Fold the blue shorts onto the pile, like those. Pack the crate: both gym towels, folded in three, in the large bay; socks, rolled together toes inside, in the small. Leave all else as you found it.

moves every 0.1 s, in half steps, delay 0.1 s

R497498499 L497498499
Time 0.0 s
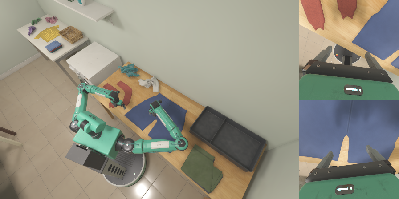C557 R489822400499600500594501465110e537781320 L396819428500600501594501465110e312777463

E490498
E466492
E432484
E401477
E382473
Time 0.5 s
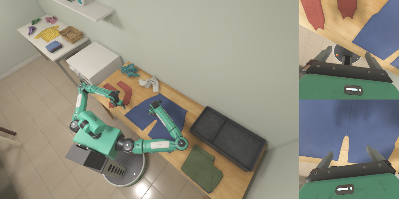C557 R489822400499600500594501465110e537781320 L396819429500600501594501465110e312777463

E381472
E398476
E429483
hold
hold
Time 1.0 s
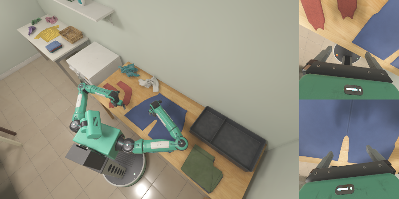C557 R489822400499600500594501465110e537781320 L396819428500600501594501465110e312777463

hold
hold
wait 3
E507500
E525499
E551497
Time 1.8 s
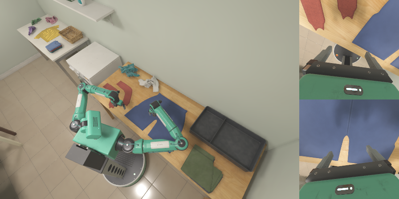C557 R489822400499600500594501465110e537781320 L396819429500600501594501465110e312777463

E580495
E608493
E631491
E649490
E661489
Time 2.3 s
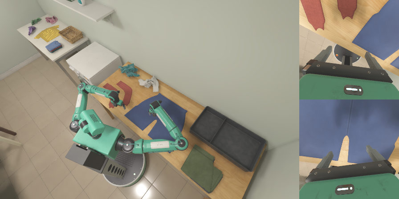C557 R489822400499600500594501465110e537781320 L396819429500600501594501465110e312777463

E667489
E665489
E656489
E640490
E618492
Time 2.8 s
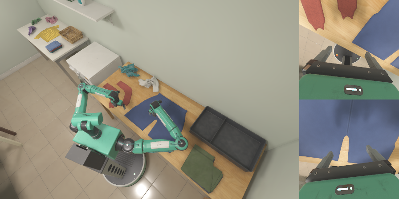C557 R489822400499600500594501465110e537781320 L396819429500600501594501465110e312777463

E592494
E561496
hold
hold
hold
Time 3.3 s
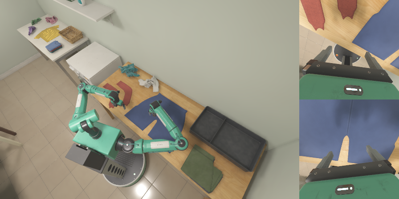C557 R489822400499600500594501465110e537781320 L396819429500600501594501465110e312777463

hold
hold
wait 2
B500497498
B499488489
B497476477
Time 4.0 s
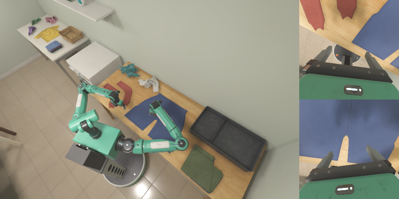C557 R490822399499600500593501464110e537781320 L397819428500600501593500465110e312777463

B495463465
B493452455
L505498494 B492445448
B491441443
B491441443
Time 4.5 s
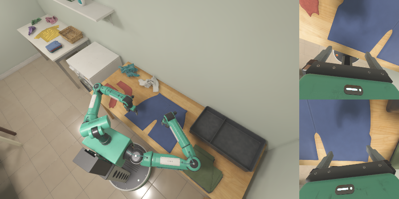C557 R522822367499600500587501450110e553781285 L435819410500600501587501450110e351777459

B492443446
B493450452
B494459460
B496470471
B498484484
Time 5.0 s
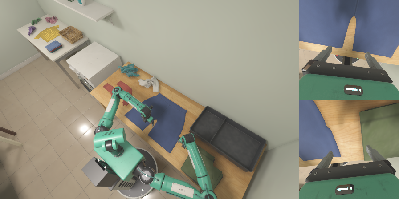C557 R551822325499600501576501435110e567781237 L473819383500600501576501435110e401777445

hold
hold
hold
hold
hold
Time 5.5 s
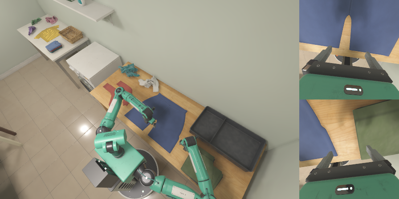C557 R552822322499600501575501434110e569781230 L475819381500600501575500434110e408777443

R498498498
hold
hold
hold
hold
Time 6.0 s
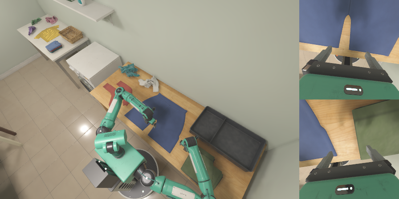C557 R552822321499600501575501434110e568781230 L475819381500600501575501434110e408777443

E494501
E476504
E449509
E418514
E389519
E366522
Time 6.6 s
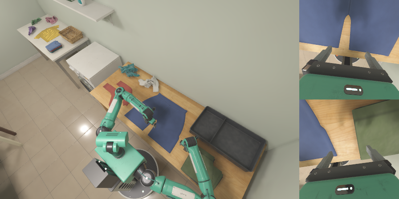C557 R552822321499600501575501434110e568781230 L475819381500600501575501434110e408777443

E349525
E341526
E340527
E350525
E368522
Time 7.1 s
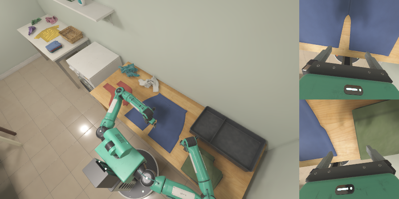C557 R552822321499600501575501434110e568781230 L475819381500600501575501434110e408777443

E391518
E421513
E454508
hold
hold
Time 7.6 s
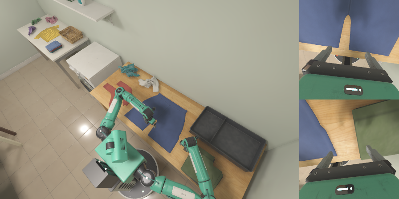C557 R552822321499600501575501434110e568781230 L475819381500600501575501434110e408777443

hold
hold
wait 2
B500501500
B501509500
B502524500
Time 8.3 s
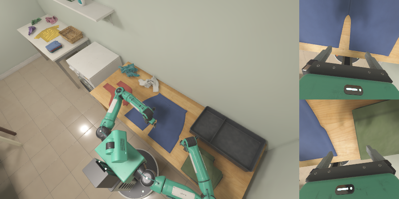C557 R552822321499600501575501434110e568781230 L475819381500600501575501434110e408777443

B503539500
B504548501
B504549501
B504544500
B503531500
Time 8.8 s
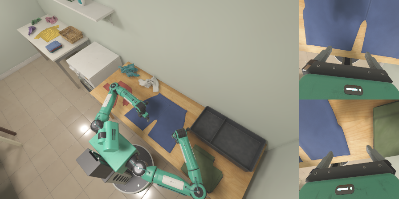C557 R536822339500600500575501434110e554781245 L458819398500600500575500434110e393778458

B501515500
hold
hold
hold
hold
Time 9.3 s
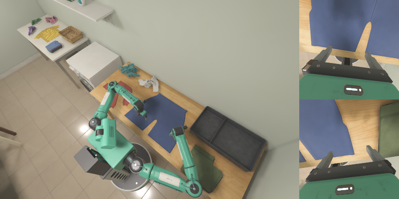C557 R533822342499600501575501434110e548781250 L456819401500600501575501434110e388777463

hold
hold
hold
hold
E514501
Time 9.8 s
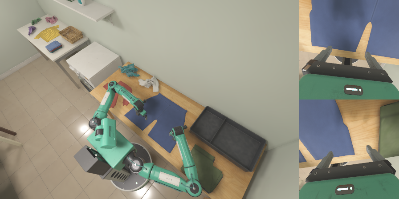C557 R532822342499600501575501434110e548781251 L455819401500600501575501434110e388777463

E541505
E574509
E602513
E615515
E610514
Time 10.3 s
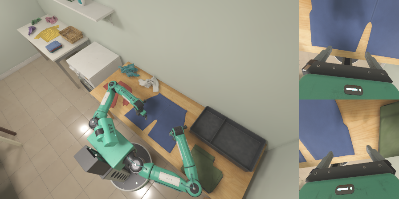C557 R532822342499600501575501434110e548781251 L455819401500600501575501434110e388777463

E587511
E553506
hold
hold
hold
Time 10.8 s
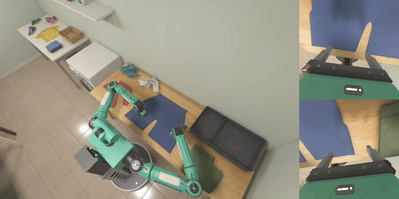C557 R532822342499600501575501434110e548781251 L455819401500600501575501434110e388777463

hold
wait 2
R466500522500500500497 L506502519501500499497
R434502543 L516506536501500499493
R422504553500500500495 L521508545501500499500
R423504552500500500493 L520508544503500497497
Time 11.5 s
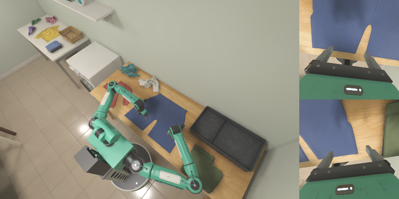C557 R525822347499600501575501434107e551780257 L457819405500600501575501434103e387778464

R422504548e516490585 L520506541
R423504546501500499497e510488590 L522506540502500496497
R423502549e508494591 L521506542
R423504549501500501496e501492595 L520508544503500497496
R423504549e495496600 L521506542
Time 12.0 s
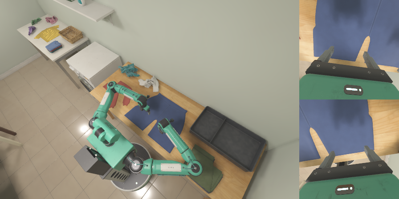C557 R505824360500600501575500434097e554778281 L464822417502600503575500434097e385780464

R423504549500498500497e491496604 L522506540503500497497
R425504548e487498600 L522506540
R423504549501500501497e480494598 L520506541503500497497
R423504549e474498598 L521506542
R425504548500500500496e470500596 L521508542503500497496
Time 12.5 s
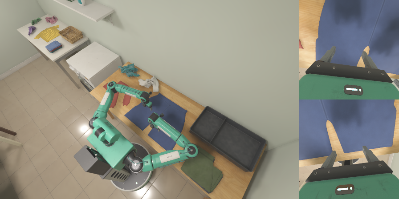C557 R484826374500600500575500434087e551776309 L470824429503600505575501434087e384781465

R425504548e466498591 L522506540
R423504549501500501497 L523506541503500497497
R425504548 L523506541
R426502546500500500497 L522506540502500496497
R426504546 L522506540
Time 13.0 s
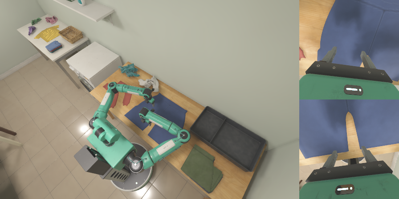C557 R464827387500600500575500434080e541775335 L476826441505600506575501434080e386783464

R425504548503500500496 L520506541503500497496e509496498
R425504548 L523506541
R426504546501500501497 L524504540503500497497
R426504546 L523508538503500497500
R425506545500500500495 L523510541503500497495
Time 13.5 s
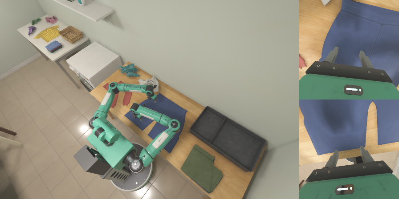C557 R443829401500600500575500434070e525775355 L483829453507599508575500434070e388783464

R434520537 L528522544503500497500
R443536529501500501495 L533536546503500497495
R449544524 L538544546503500497500
R449544524503500500495 L540544548504500496495
R447544525 L537542548e533514486
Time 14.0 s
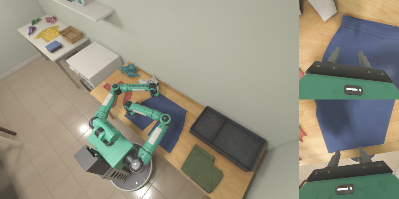C557 R426836411500600499575500434060e509779369 L491837466509599509575500434060e393787462

R446542524500498500495 L535542549504500496495
R446544524 L537542548
R452540524 L536540543503500497500
R469524514 L522522525
L507504505
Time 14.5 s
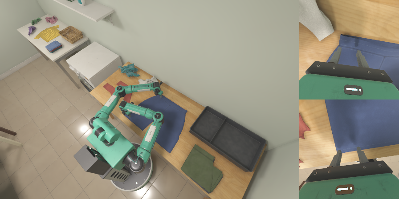C557 R412849418500600499575499434050e494786377 L501849479511599512575500434050e403792458

hold
L500498497501498499500
hold
hold
hold
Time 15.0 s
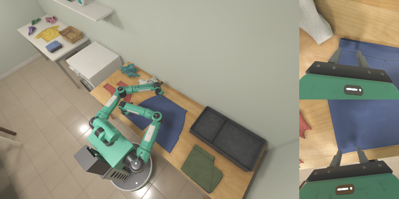C557 R410850419500600500575499434050e493787377 L502850481511599513575500434050e404793457

hold
R499498496 L500494494
R499496496 L500494494
hold
hold
hold
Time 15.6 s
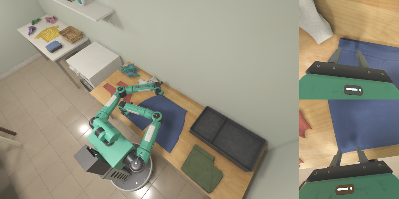C557 R410849419500600500575500434050e493787377 L502849480512599513575500434050e404793457

R496514498 L501512501
R492528499 L502526506
R494524500 L501526504
R497516497 L500514500
R500510497 L500508497
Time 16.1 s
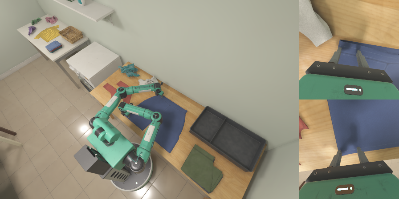C557 R409854419500600499575499434050e492789378 L502854482511599513575500434050e404795457

R500508497 L502506496
L500504497
hold
hold
R500504497 L500504497
R500508497 L500506497
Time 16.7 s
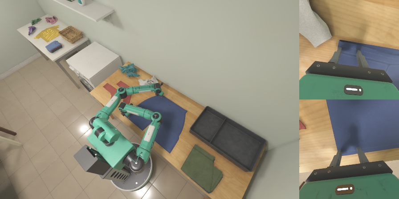C557 R409856419500600500575500434050e492790378 L502856481512599513575500434050e404796457

hold
L500506497
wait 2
R502504496500500500493 L502506496500500500493
R503504495500500500490 L503506495500500500490
R506504495500500500494 L505506493500500500490
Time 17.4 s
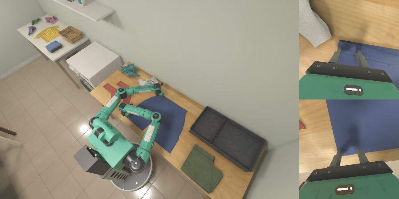C557 R409856419500600500575500434043e492790378 L502856481511598513575500434050e405796456

R506504495500500500490 L505506493500500500490
R505504493 L505506493
R505504493500500500494 L505506493500500500490
R505504493 L505506493
R505504493500500500494 L505506493500500500493
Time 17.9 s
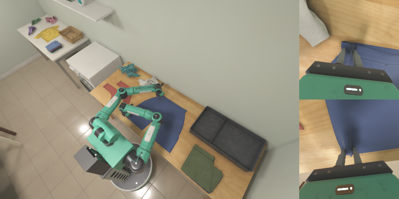C557 R410856418500600500575500434024e493790377 L503856480511598513575500434025e406796456

R506504492 L505506493
R506504492500500500493 L505504493500500500494
R506504492 L505504493
R505504493500500500495 L506504495500500500496
R505504493 L506504495
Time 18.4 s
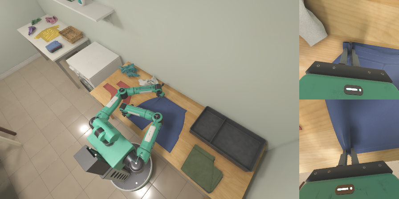C557 R411856417500600500575500434013e494790376 L504856479511598513575500434012e407796455

R506504492500500500495 L505506493
R506504492500500500495 L506504492
R505504493 L506504492
hold
R503504495
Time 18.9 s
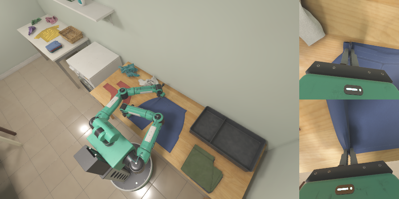C557 R412856416500600500575500434008e496790376 L505856478511599513575500434007e408796455

hold
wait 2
R506482492 L503492495
R511460488 L506480492
R512448487 L510470491500500500495e509480495
R511444485 L508466491
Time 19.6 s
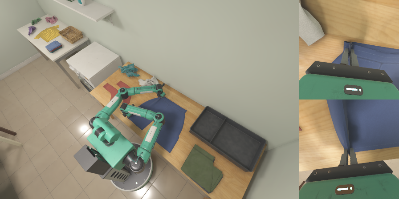C557 R414852415500600500575500434007e498788375 L506854478511599513575500434007e409796455

R511444488 L506466492
R511446488 L506468492
R517450483 L510470491
R523452477 L512472487
R525452477 L515472484
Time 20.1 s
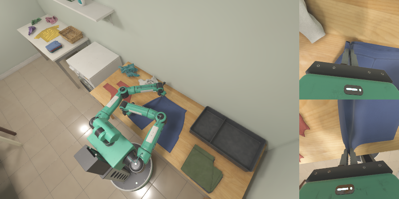C557 R417838412500600500575500434007e502780373 L508846476511599513575500434005e410791454

R524452476 L514472485
R524452476 L512472487
R524452476 L512472487
R523454477 L512472487
R524452476 L512474487
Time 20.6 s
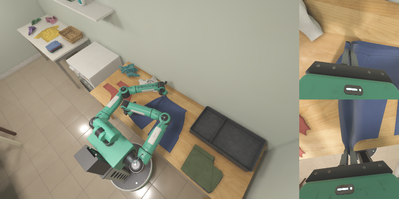C557 R424825406500600500575500434007e509773368 L512839472511599513575500434005e414787452

R524452476 L512472487
R524452476 L514472485
R529458472 L518474484
R533464468 L518478481
R537466467 L520480480
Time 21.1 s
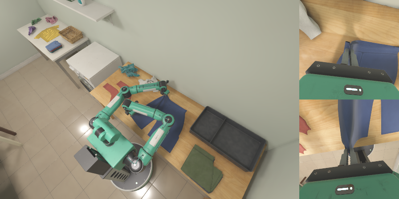C557 R431813400500600500575500434007e516767362 L516832469511599513575500434005e418784449

R535464467 L518480481
R535464467 L518480481
R535466467 L518480481e522486480
R535466467 L518478481
R535466467 L518480478
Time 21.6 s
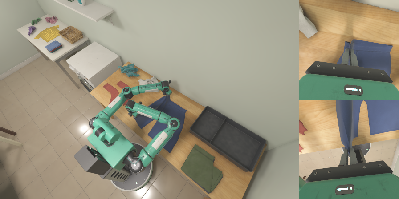C557 R441803391500600500575500434007e525763353 L522827464511599513575500434005e423781445

R535474464 L517486480
R536482465e532476448 L520488480
R538486464e529462439 L520490480
R538484464 L520490477
R538484464 L520488480501500499500
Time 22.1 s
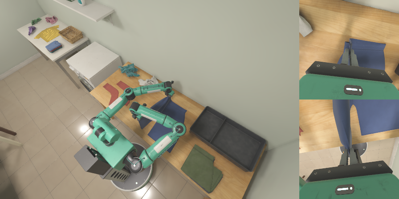C557 R452797382500600500575500434007e533757340 L527824459511599513575500434005e429779440

R536486465 L518490481
R536484465 L518490481
R533484465 L518490481
R520490477 L511494488
hold
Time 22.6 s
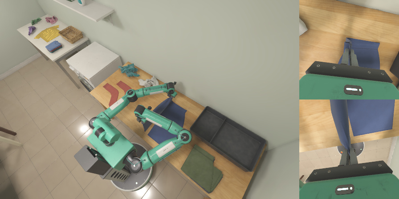C557 R462793373499600500575500434007e541757327 L533821454511599513575500434005e435778434

hold
hold
hold
hold
R497498500
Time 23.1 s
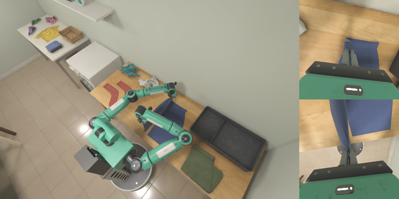C557 R463793372500600500575500434007e542757326 L534821454511599513575500434005e436778433

R496498501
hold
hold
R496498498
hold
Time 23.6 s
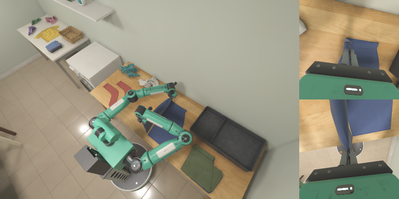C557 R463793372500600500575500434007e541757326 L534821454511599513575500434005e436778433

hold
hold
hold
hold
hold
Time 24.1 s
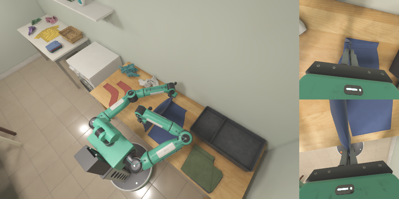C557 R463793372500600500575500434007e541757326 L534821454511599513575500434005e436778433

hold
hold
hold
hold
hold
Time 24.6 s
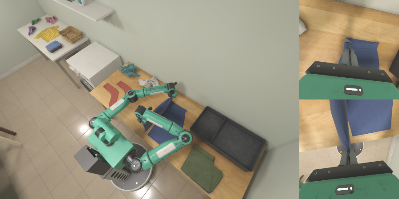C557 R463793372500600500575500434007e541757326 L534821454511599513575500434005e436778433

hold
hold
hold
hold
hold
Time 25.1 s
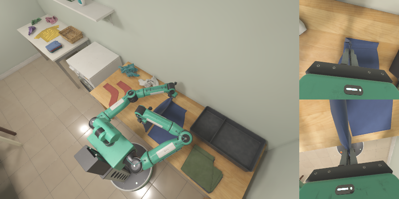C557 R463793372500600500575500434007e541757326 L534821454511599513575500434005e436778433

hold
hold
hold
hold
hold
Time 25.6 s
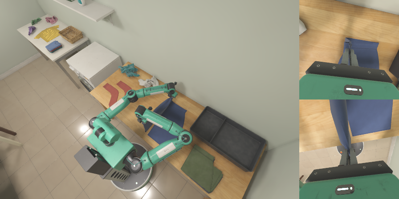C557 R463793372500600500575500434007e541757326 L534821454511599513575500434005e436778433

hold
hold
hold
hold
hold
hold
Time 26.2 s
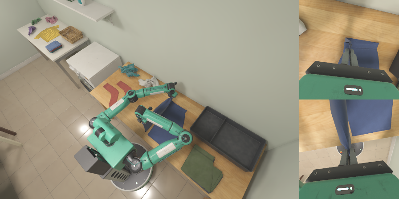C557 R463793372500600500575500434007e541757326 L534821454511599513575500434005e436778433

R496498501 L496498501
R494498502 L494498502 B500498500
R491498502 L491498502 B500497500
R491498502 L491496502 B500496500
R491498505 L490496506 B500495500
